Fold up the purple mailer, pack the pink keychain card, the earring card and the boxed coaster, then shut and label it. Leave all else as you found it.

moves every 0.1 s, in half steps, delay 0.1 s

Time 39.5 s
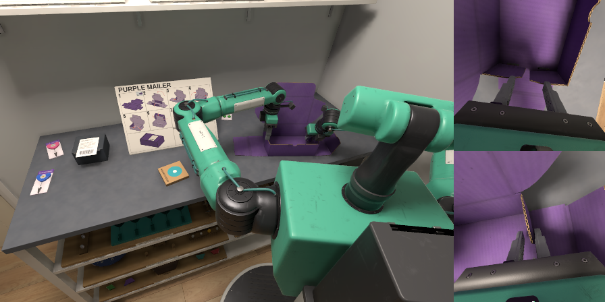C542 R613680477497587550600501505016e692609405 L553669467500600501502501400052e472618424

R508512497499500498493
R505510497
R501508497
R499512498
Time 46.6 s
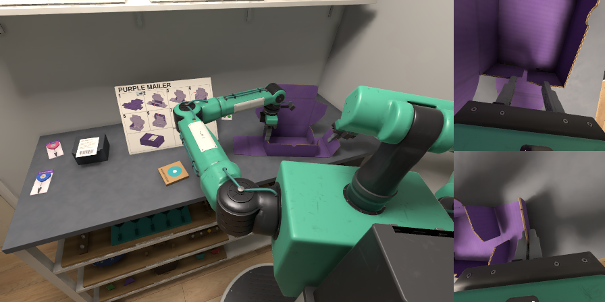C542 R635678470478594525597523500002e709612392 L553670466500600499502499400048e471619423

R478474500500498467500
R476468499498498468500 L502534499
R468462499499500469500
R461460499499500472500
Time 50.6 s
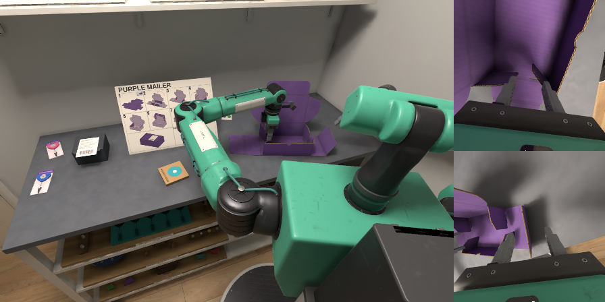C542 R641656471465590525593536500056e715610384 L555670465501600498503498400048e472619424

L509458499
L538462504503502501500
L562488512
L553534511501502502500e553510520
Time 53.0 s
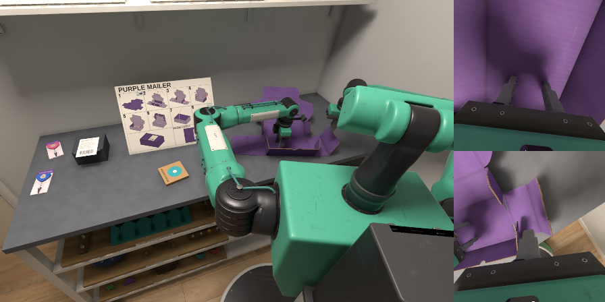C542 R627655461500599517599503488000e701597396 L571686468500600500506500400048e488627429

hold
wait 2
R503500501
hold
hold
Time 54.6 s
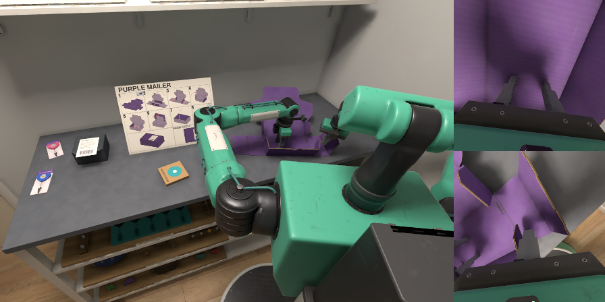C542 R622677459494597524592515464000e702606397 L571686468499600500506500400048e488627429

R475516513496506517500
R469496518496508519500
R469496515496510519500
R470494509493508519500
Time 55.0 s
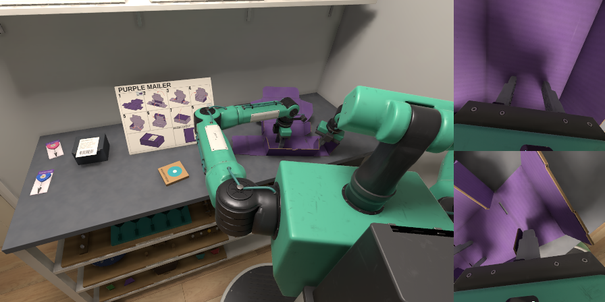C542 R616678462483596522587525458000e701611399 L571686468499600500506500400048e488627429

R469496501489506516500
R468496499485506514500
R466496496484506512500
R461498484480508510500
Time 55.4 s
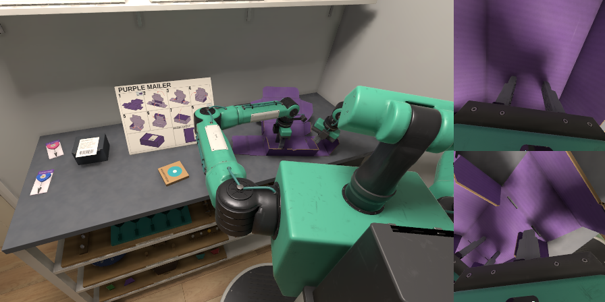C542 R610678462473595514582530452000e699613401 L571686468499600500506500400048e488627429

R454500473476510511500
R457504466476512511500e479510516
R469508463478514510500e490506506
R480510465485514507500e497506502 Le502512499
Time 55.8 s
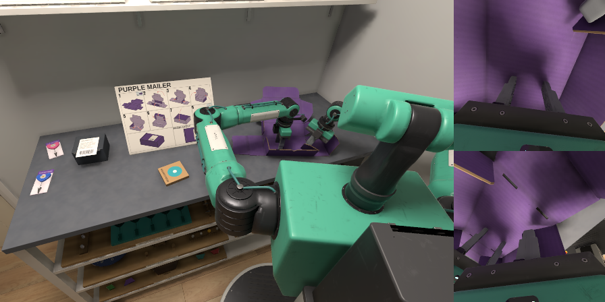C542 R602678457467594502576527441000e696615403 L571686468499600500506500400048e488627429

R487510473492514503500
R495504484496510500500
R501504497499502498500
R511486536503488493500
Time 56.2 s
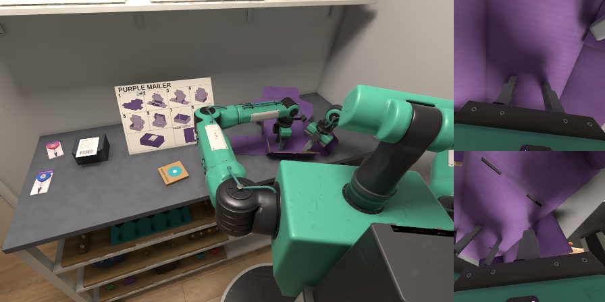C542 R599680452466594499571525434000e695615404 L571686468500600500506500400048e488627429

R522468571509474487500
R530456576512468485500
R534450561515468486500
R540444541519470488500
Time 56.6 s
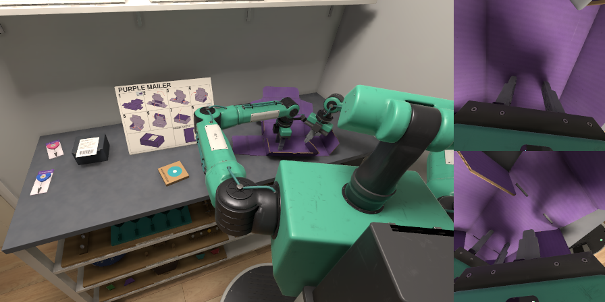C542 R605671466475597500585522452000e690611407 L571686468500600500506500400048e488627429

R545444526521470489510
R554448518523470492508
R559456514523470495516
R572468513524472497500e551488460
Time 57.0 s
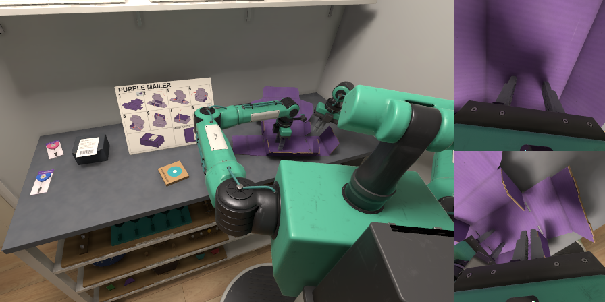C542 R616660470480597511595522476019e696606402 L571686468500600500506500400048e488627429

R583482511528474499525e561498451
R592496510529478500500
R585512507528480503500
R553542504519486504500
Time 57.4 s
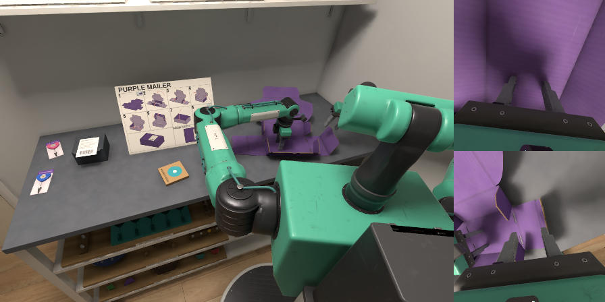C542 R634659472477593527597525498044e710608390 L571686468499600500506500400048e488627429

R514568503509492506500
R488584500502498506500
R483578499502500506500e495534508
R489548498e498520504
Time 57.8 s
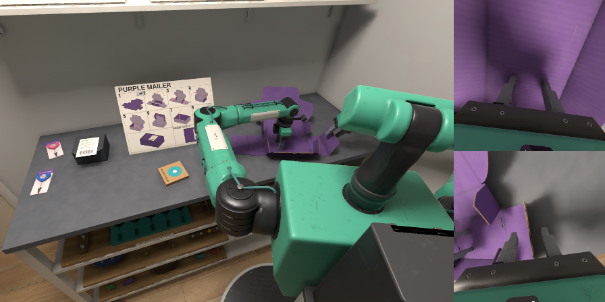C542 R634675472472591530596529503044e713616388 L571686468499600500506500400048e488627429

R496518498e496508505
Re497500502 Le506512501
R500500500500500500460
R501498502498500501460
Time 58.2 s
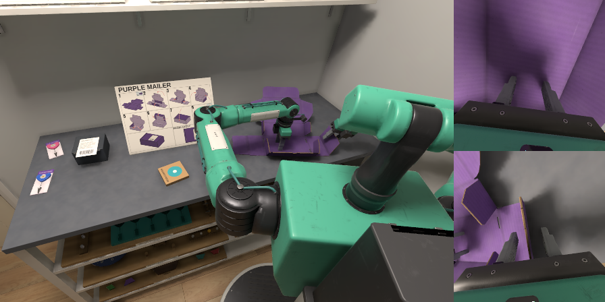C542 R634677472471591530596529503044e712617388 L571686468499600500506500400048e488626429

R501496502498500501463
R500500500500500500500
hold
L502526496
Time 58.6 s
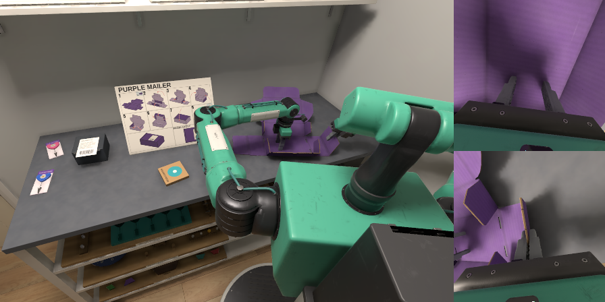C542 R634677472470591530595530502002e712617388 L572686468500600500506500400048e488627429

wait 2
R500500500502500496500
R497494499509502485500
R492488498516502473500
R486478500516502466500
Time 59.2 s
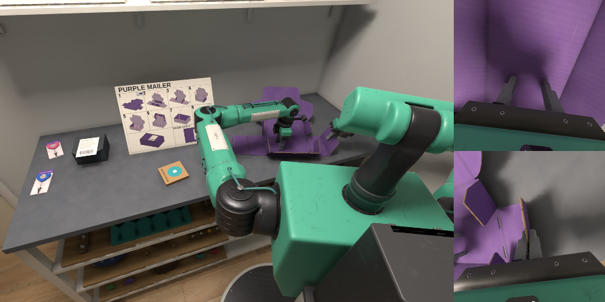C542 R633676472478592532597523502002e711615389 L572686468500600500506500400048e488627429

R481470500511500465500
R474462500507498467500
R467460500507498470500
R461460499505498475500
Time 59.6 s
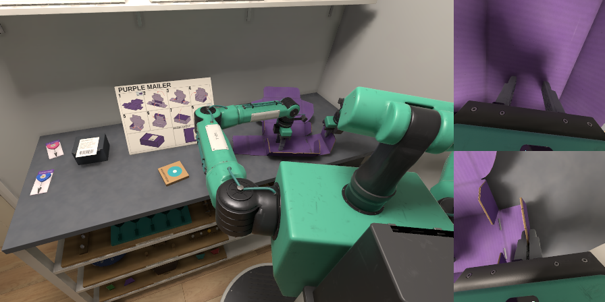C542 R629669472506593536600494501002e700605399 L572686468500600500505500400048e488627429

R454462499505496482500
R448466497504496488500
R444474498505496492500
R441482497504496495500
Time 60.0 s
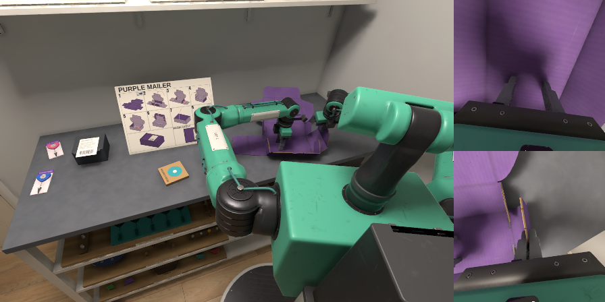C542 R620661472517592536598481501002e689599405 L572686468500600500505500400048e488627429

R446492497503496498500
R465498497
R487504499504496502534
R509502499
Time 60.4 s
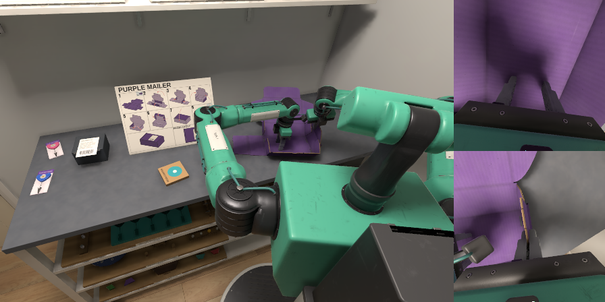C542 R613659472520591536598478501002e683597408 L572686468500600500505500400048e488627429

R523498499505496504540
R536490501504498507540
R544476502501498509540
R542442502495498510540
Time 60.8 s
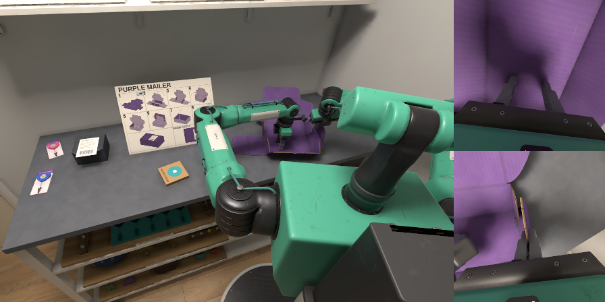C542 R618659472517592536598481502004e687598406 L572686468500600500505500400048e488627429

R531424499489500509540e522470479
R514450500492500505520
R506484501496500500500
R501502502
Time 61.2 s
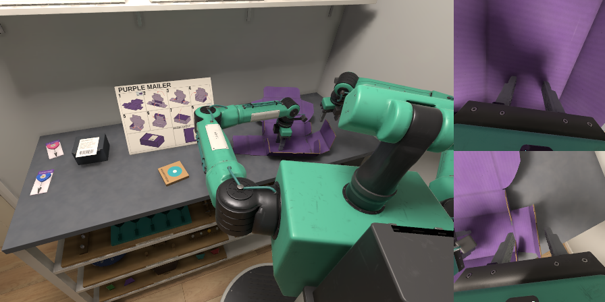C542 R624647472512594531599487503056e693593401 L572686468500600500505500400048e488626429

hold
hold
hold
L499504498500500500500
R494502499498502501513 L496482500500502500500
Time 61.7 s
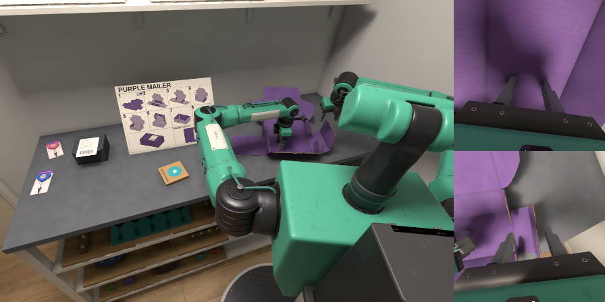C542 R624648472512594531599486503056e693593401 L572686468500600500505500400048e488626429

R467504493491510508500 L495458503502504499500
R436506482485516514522 L495442503502504499505
R420510480479520516500 L494442502502504499500
R420516483478522517511 L492444505501504502515
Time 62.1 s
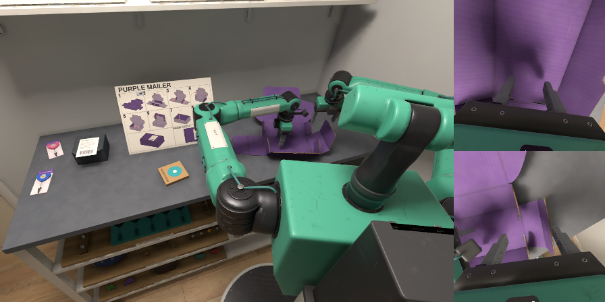C542 R613649470507598520600495494082e686595406 L571676469500600500502500400053e487622429

R421532484478522514500 L489448509
R425550484479520511507 L487450513500502500519
R432568487481516507500 L484450515
R444576491485514503500e451544527 L482450516500500500517
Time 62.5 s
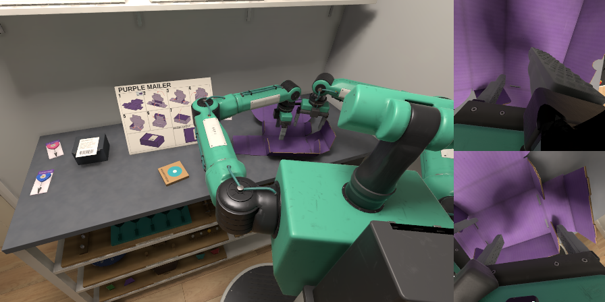C542 R597659468500600504598501479099e674602414 L568666472500600500501500400087e486617429

R465580494491508501500e461538520 L483452518497500499500
R478584492494502499500 L485450521496500500504
R492580495 L476466525489498502500
R499568498 L467482531487498501500e511490502
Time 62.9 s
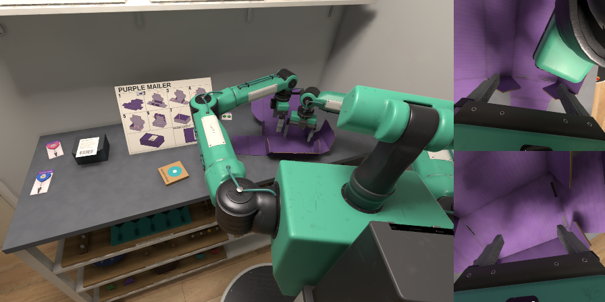C542 R592674467499600499597501475100e670608416 L564657476500600497500497400108e486614428

R501550497502500499500 L465496530484500501500e514494503
R501528497 L466502529484500501500e522504508
R502516499 L470508527484500501500e523510506
R500514500 L475514523486500500500
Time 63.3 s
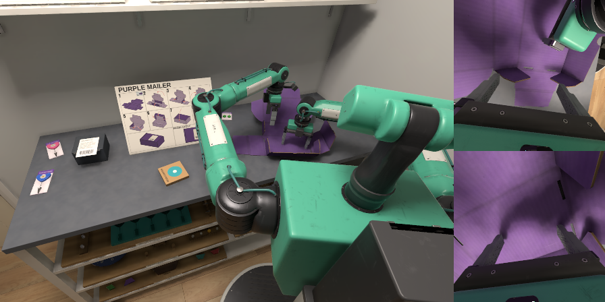C542 R592684467500600500597500475100e669614417 L556657484500599483501483401108e489613429

R501516497 L483524514491500501500
R501514497 L493528504
R501522497 L499532498500500500500
R501530497 L501532497
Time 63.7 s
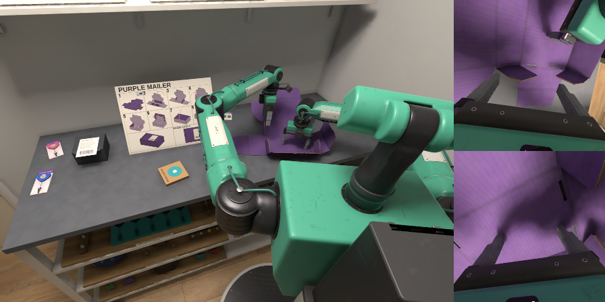C542 R592685467501600500597499475100e668614417 L554662485500598479501479402108e490615430

R498532497 L502526492
R496536498 L502516484
R493536497 L501502476
L498492468
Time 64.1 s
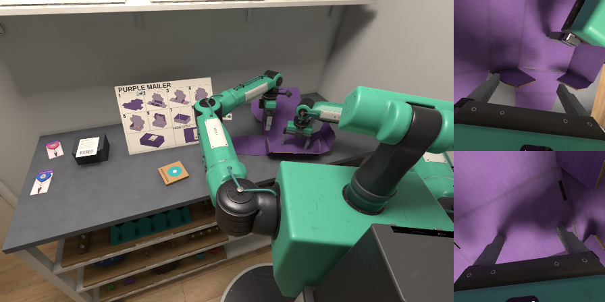C542 R592685467501600500597499475100e668615417 L554666482500598480501480402108e488619429

L499490458
L500492452
L500500452e473500491
L500506455e476502492
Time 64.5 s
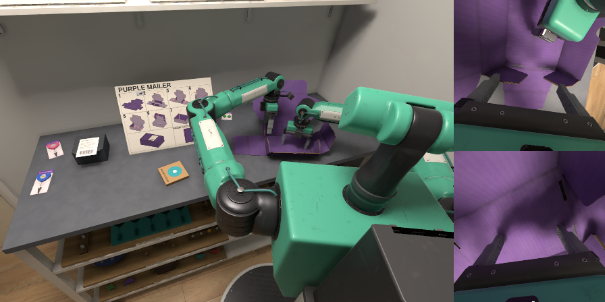C542 R592685467501600500597499475100e668615418 L554664472500598480501480402108e481618427

L499510458e478506492
L499514465e482510495
L498520478504502500500e485506495
L496524491510504501495
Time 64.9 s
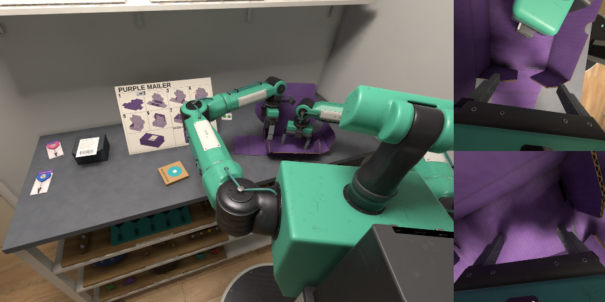C542 R592685467501600500597499475100e667615418 L554667465500598483500483402108e477619426

L497526499514504500500
L499524506513502499485
L499528510512500500500
L499532513510500501484
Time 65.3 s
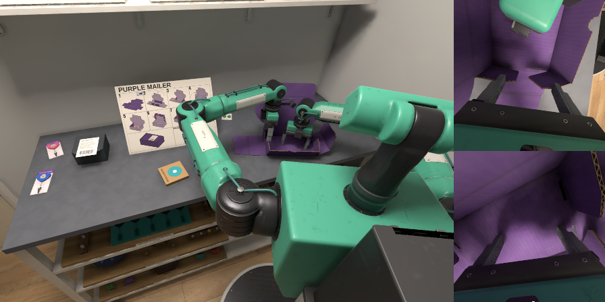C542 R592685467501600500597499475100e667615418 L554667465500600491499491400088e474619425

L498536511510502501500
R496528498499500503488 L498532511512502500489
R498492497499498503500 L498534508510502501500
R501448497499494503485 L497528507507502500497
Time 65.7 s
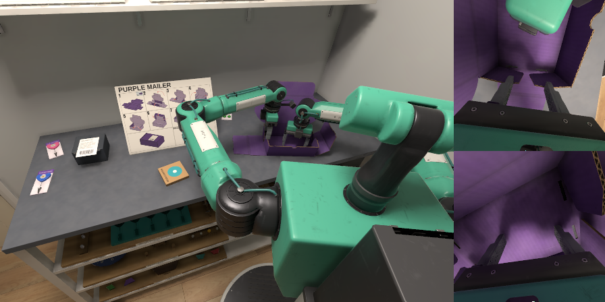C542 R592685467501600500597499475089e667615418 L554668468500600497498497400058e474619425

R503406498499492503500 L497528502
R507390496501492502488
R508392497501494502500 L499526498500500500500
R514398500501494502493
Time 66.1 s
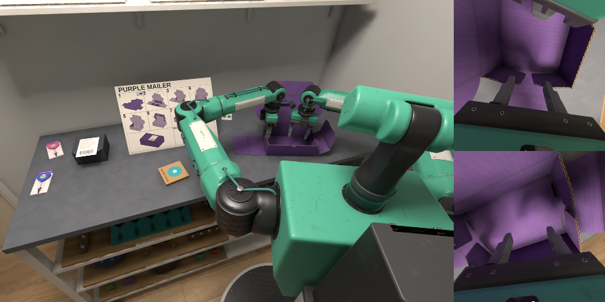C542 R593664467499600501598501481064e671605415 L554669469500600501497501400054e473619424

R541422505505492508500
R571450507508490516500
R594476509511492521500e601510454
R597490511513492525500e606520444
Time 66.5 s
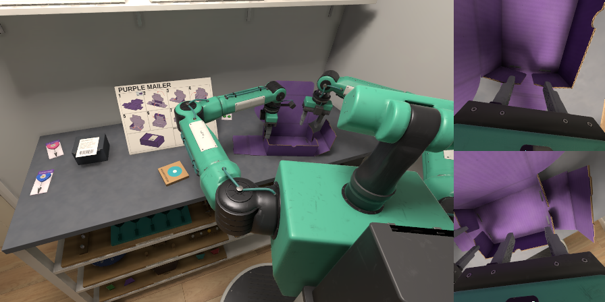C542 R604652467491599505599509487057e680601411 L554669469500600501497501400054e473619424

R599498513515492526500e603530438
R599500513513492525500
R599498513515494524500
R595502510515494526500
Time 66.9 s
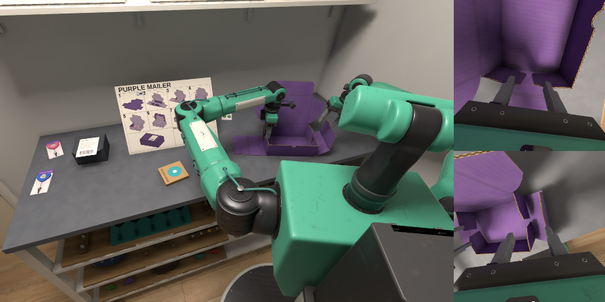C542 R625652469472595514596529495057e702606397 L554669469500600501497501400054e473619424

R575516509512496530500
R548534507509498532500
R523548506507500533500
R508554505506502534500
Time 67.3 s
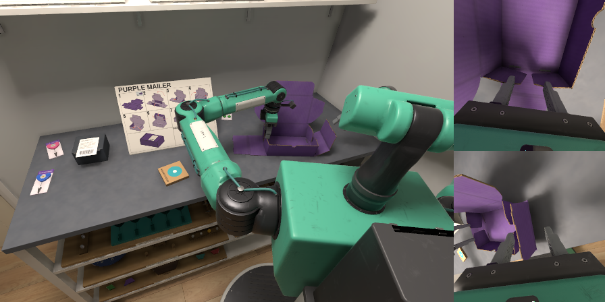C542 R639656471451585521587550500057e716617384 L554669469500600501497501400054e473619424

R499558503504504536500
R498552504503504534500e512546478
R499534503501504521500e506530487
Re501512497
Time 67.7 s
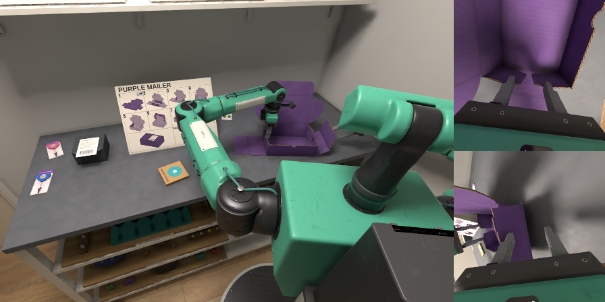C542 R639668472433570525572569500057e720628377 L554669469500600501497501400054e473619424

hold
hold
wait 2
R497500499
R494500499500498500500
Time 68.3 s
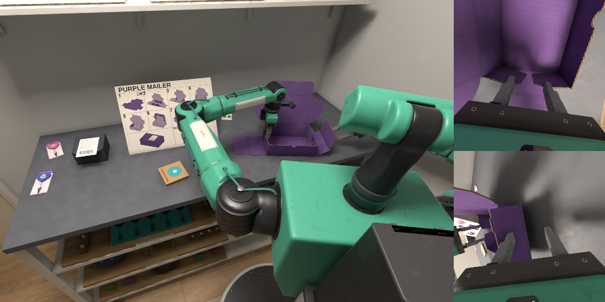C542 R639668472432569526572570500057e721630377 L554669469500600501497501400054e473619424

hold
hold
hold
R500498500500500500503 L500532496496500500500
L500536496493500500500
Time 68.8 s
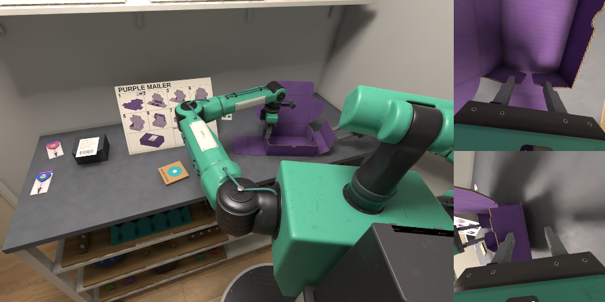C542 R639668472432569525571570501058e720630377 L554669469500600501497501400053e473619424

L499540498
R496502500 L499542498493500500497
R478508500500502504500 L498542497490500499500
R460512500500502507500 L498540497490500499497
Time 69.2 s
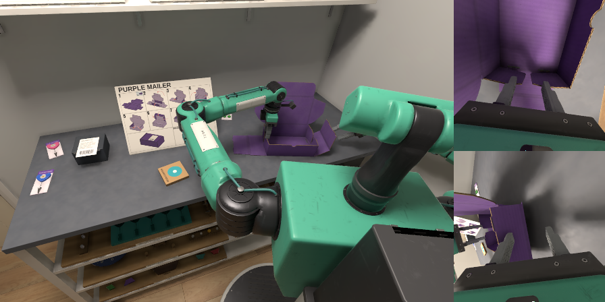C542 R637668471431568526571571501060e720630377 L554669468499600497497497400048e474620425

R451512498500500507500 L498540497490502499500
R450510499502500506500 L498536497490502499500
R450512499502502506500 L498536497490502499500
R451512498502502506496
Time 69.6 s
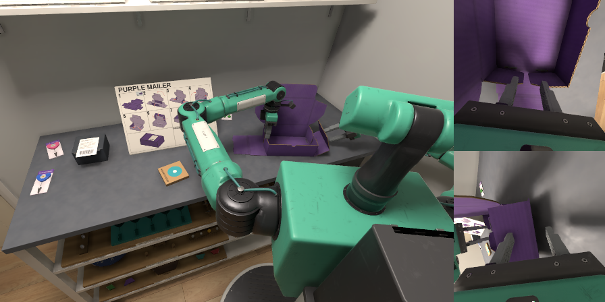C542 R627671471428564527567574501060e718633380 L554670468499600491497491400041e475620425

R455504500506506494500e487486520 L499536498
R463496505510510479500e486462526
R464488507513512472500e486452526 L499536498497500499500
R464488507513512472500e481454529
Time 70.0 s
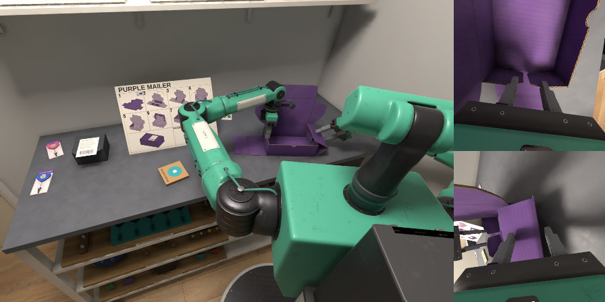C542 R619671472438570535575567501056e715628384 L554670468499599490496490401042e476620425

R461488506514510474500e476454532 L498536501
R461494506513508475500e469462537
R461498506513508475500e467476538
R463502505510506479500e468486535
